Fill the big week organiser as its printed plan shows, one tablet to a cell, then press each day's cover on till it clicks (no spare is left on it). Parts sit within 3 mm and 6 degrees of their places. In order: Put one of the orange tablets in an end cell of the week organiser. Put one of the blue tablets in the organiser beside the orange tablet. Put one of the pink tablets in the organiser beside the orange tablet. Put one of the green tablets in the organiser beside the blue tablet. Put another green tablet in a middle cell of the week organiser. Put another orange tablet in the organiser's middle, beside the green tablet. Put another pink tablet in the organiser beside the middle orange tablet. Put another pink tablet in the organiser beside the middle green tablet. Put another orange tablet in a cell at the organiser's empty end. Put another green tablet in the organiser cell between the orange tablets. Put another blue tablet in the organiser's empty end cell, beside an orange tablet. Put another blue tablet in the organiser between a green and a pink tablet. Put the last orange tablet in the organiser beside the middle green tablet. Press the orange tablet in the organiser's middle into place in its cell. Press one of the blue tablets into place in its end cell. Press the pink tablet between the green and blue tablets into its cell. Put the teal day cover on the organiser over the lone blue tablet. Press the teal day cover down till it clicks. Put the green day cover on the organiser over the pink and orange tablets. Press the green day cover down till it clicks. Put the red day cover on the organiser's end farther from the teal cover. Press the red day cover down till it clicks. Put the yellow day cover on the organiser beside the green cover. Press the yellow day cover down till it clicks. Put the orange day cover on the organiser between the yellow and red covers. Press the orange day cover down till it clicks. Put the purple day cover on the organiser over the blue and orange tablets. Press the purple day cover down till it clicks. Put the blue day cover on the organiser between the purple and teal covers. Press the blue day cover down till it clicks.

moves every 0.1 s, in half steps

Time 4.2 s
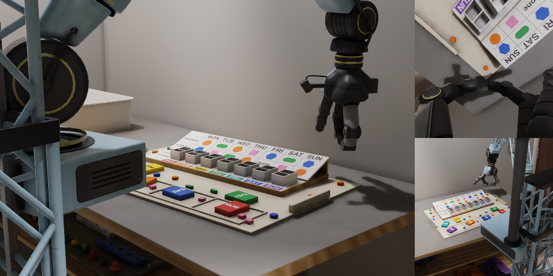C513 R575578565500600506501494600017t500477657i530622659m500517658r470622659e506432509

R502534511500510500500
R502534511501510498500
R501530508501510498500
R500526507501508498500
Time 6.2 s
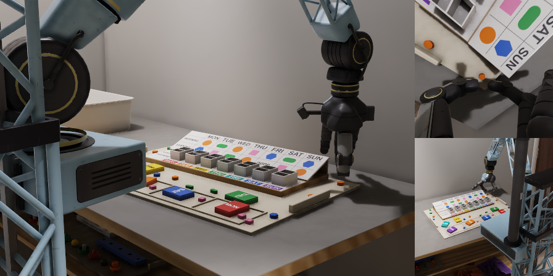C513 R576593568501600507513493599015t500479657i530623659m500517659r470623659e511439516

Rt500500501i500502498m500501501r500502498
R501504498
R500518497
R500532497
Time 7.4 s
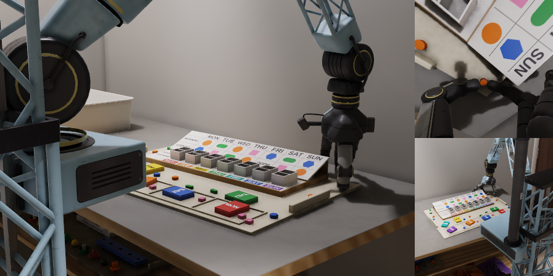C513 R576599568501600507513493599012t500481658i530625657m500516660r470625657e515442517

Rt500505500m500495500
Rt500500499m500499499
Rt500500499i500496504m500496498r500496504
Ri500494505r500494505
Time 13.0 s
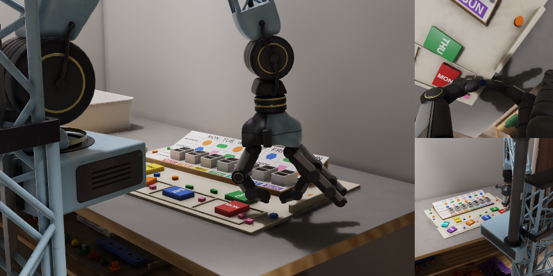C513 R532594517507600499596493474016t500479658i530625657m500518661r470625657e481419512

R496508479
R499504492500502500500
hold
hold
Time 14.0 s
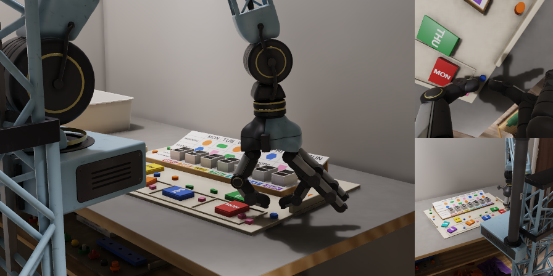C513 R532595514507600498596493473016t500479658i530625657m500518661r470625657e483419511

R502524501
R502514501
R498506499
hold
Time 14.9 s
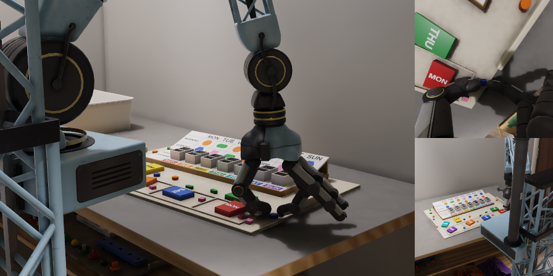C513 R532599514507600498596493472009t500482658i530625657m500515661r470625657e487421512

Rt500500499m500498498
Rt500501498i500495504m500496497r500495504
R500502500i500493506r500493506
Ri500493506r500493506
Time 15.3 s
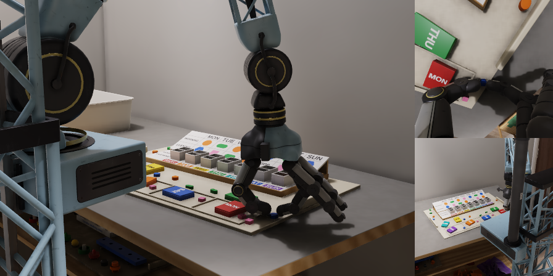C513 R532599514507600498596493472009t500482658i530622659m500514660r470622659e487421512

Ri500492506r500492506
hold
hold
R501484506500502500500i500497502r500497502
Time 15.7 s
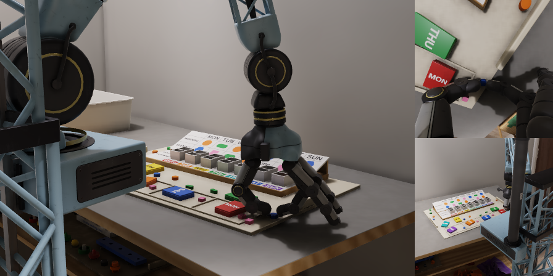C513 R532599514507600498596493472009t500482658i530614666m500514660r470614666e487421512

R504470518499504502500
R511458543500512500500e455484517
R517458568499518502500e458490526
R526462589500524503500e463500543
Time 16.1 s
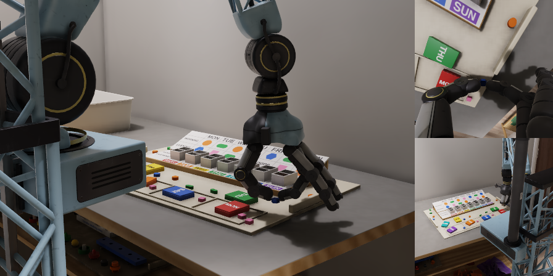C513 R534592522506600498593493465009t500481658i530612667m500514660r470612667e479419515

R530470604500528503500e471510558
R531480615502532501500
R532484618502532501500
R529490611502530501500
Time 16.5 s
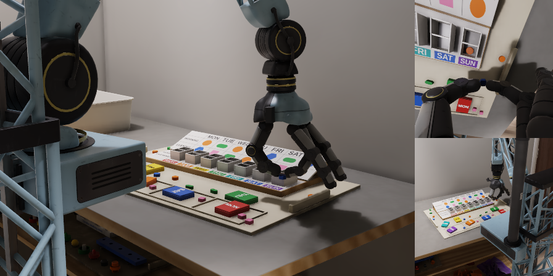C513 R540587543504600497584495446009t500481658i530612667m500514660r470612667e475422527

R526496602502528501500
R520504580502522501500
R516510559502516501500
R509514532
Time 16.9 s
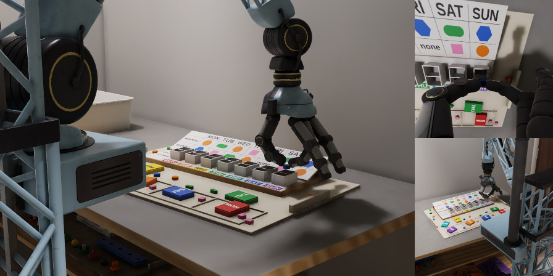C513 R544587559503600497575496434009t500481658i530612667m500514660r470611667e475427539

R505512514501504498500
R502506504
R500502500
hold
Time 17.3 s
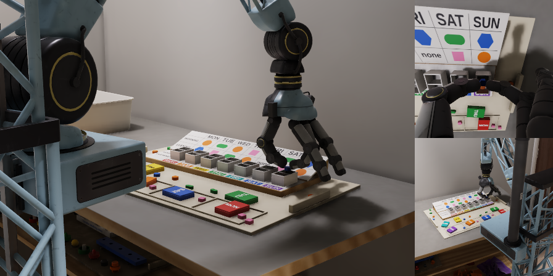C513 R545589562503600497573496432009t500481658i530612667m500514660r470611667e475428540

hold
hold
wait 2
R502506501500498500500
R502512501t500501499i500499501m500498499
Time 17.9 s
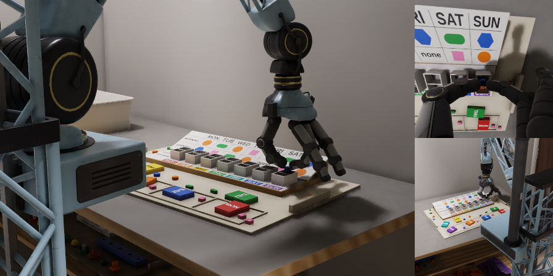C513 R545589562503600497573496432009t500481658i530612667m500514660r470611667e476429540

Rt500501500i500499500m500499500
Rt500499500i500500499m500501500
Ri500501499
Rt500498500m500502500
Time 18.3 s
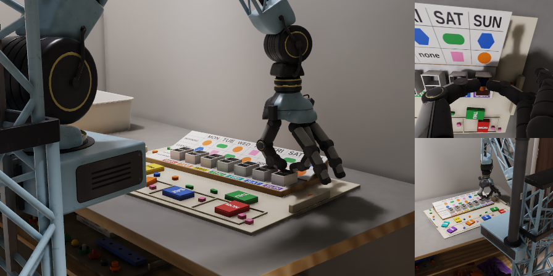C513 R545590562503600497574496432010t500481658i530611667m500514660r470611667e476429541

Rt500499500i500506496m500503500r500506496
R500500500i500508494m500502500r500509493
Rt500501500i500509494r500510492
Ri500507495r500507494
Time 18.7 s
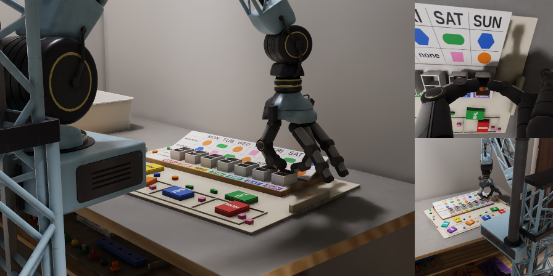C513 R545591562503600497574496432013t500480658i530617662m500517660r470618662e476429541

Ri500505496r500505496
hold
Ri500503497
R498494496502504501500
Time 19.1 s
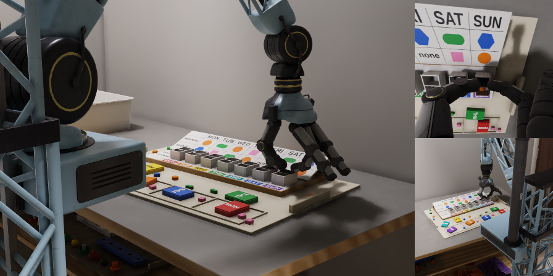C513 R545591562503600497574496432013t500481658i530622659m500517660r470625657e476429541

R494486485502510501500
R485482464500526500500i500504496
R473486440498544499500
R461494421498560499500
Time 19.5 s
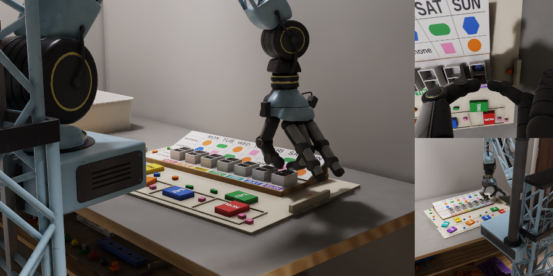C513 R541588554503600497557496418013t500481658i530622659m500517660r470624657e473426538

R456502405498572499500
R452510397499578502500
R452514394499580502500
R453518393497580500500
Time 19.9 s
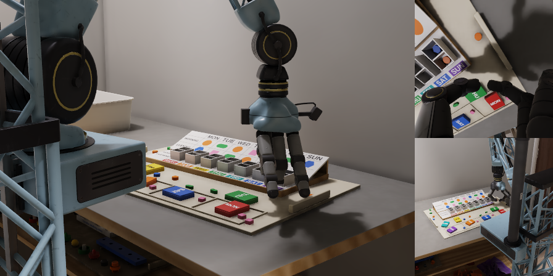C513 R532590534500600496507496400013t500481658i530622659m500517660r470624657e469423534

R452518394497580500500
R452518400496576502500
R458516406496568502500
R466516422496556502500
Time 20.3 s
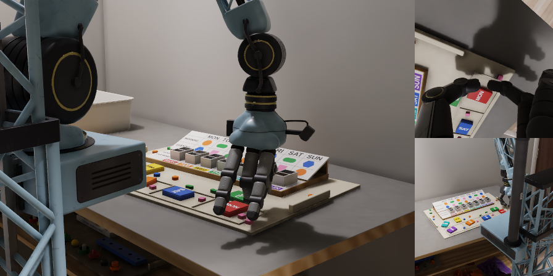C513 R524593516497600495462494408013t500481658i530622659m500517660r470624657e470422532

R473514440497544500500
R481510458499530502500
R491506476499518502500
R496504489499508502500
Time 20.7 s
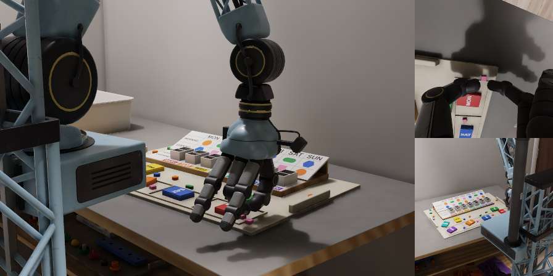C513 R519595506495600495440493420013t500481658i530622659m500517660r470624657e474422530

hold
hold
hold
R500500500
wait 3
R500512500500504500500
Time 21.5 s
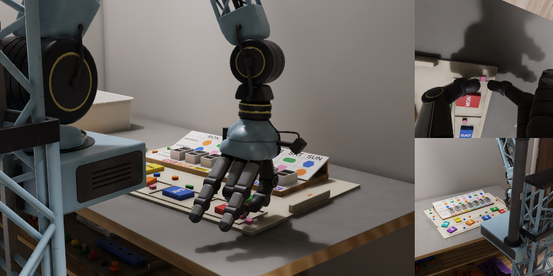C513 R519595506495600494440493420013t500481658i530622659m500517660r470624657e474423531

R500522500500506500500
R501524498
R502516501501502498500
hold
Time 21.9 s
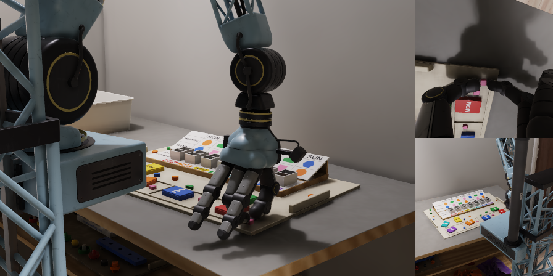C513 R519599506495600494438493422013t500481658i530622659m500517660r470624657e478425532

hold
hold
Rt500501501i500503497m500498500
Rt500504501m500495500
Rm500495500
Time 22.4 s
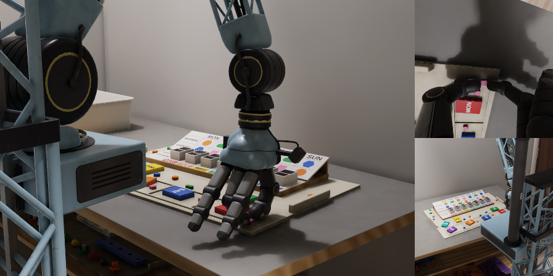C513 R519599507496600495438494422009t500482658i530622660m500515660r470624657e478425531

Rt500504500i500503497m500495500
Rt500500499m500499499
Rt500500499i500501499m500497498r500496503
Ri500499500r500494505
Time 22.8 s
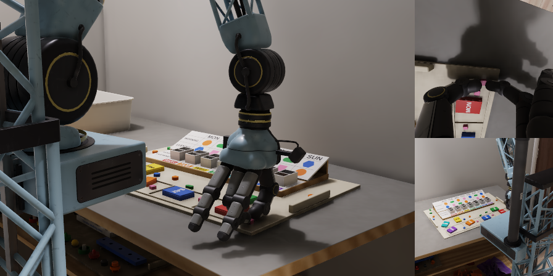C513 R519599507496600495438493422006t500484658i530620661m500513660r470622659e478425531

R500502500t500502499i500499501r500493506
Rr500494505
Ri500501499r500494504
hold
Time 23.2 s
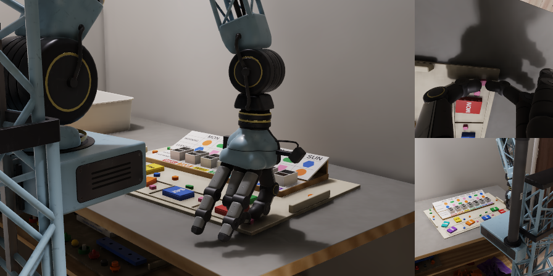C513 R519599507496600495438493422006t500484658i530618663m500513660r470615665e479425531

hold
R500486503500496500500i500498501r500499501
R503470512500490500500i500497502
R507456538500474500500i500496503
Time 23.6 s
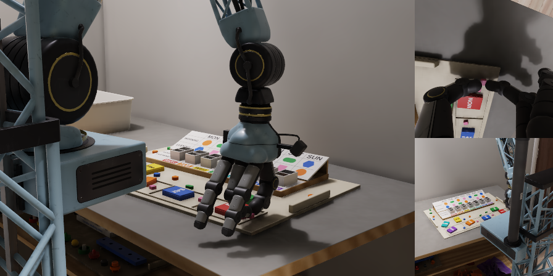C513 R520596507496600495440494420006t500484658i530616664m500513660r470613666e475423531

R509454564500456500500
R516460592500436500500
R520470610501422498500
R522482621501416498500
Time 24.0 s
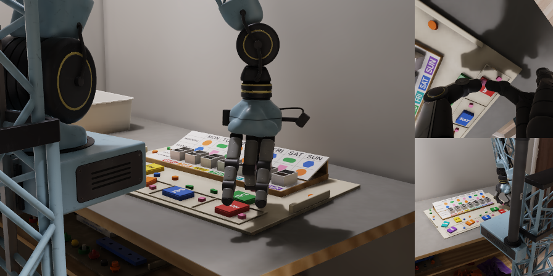C513 R523588527499600494483494402006t500484658i530613666m500513660r470613666e464420532

R521490623503414500500
R522494621502414501500
R523498620503416500500
R521500613503422500500
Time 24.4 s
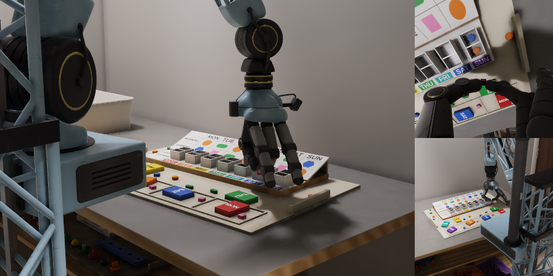C513 R528587551502600495541494409006t500484658i530613666m500513660r470612667e463422537

R519504599504430501500
R516506579503444502500
R513508557502460501500
R505508534503476500500
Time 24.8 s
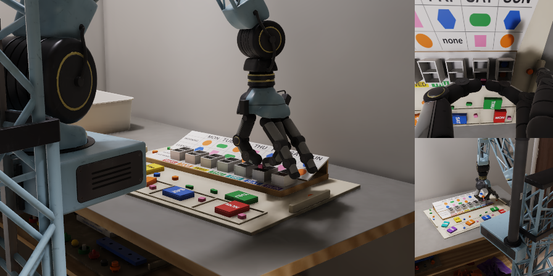C513 R530588565502600496569495428006t500484658i530613666m500513660r470612667e466425540

R502506517503488500500
R502504504
hold
hold
